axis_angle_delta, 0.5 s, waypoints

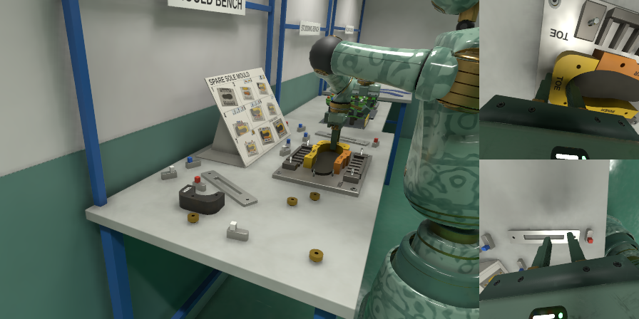R 349 -382 112, 0 0 -100, -100 -1 0, 31. L 390 -117 45, 0 0 -100, -1 100 0, 28. Base. Camera 198 1003 409, 42 -83 -37, -89 -46 3

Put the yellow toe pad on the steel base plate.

right position: 0.0 0.1 0.0
left position: 0.0 0.0 -0.3; rotation: -0.37 0.86 0.35 0.1; gripper: 4.3
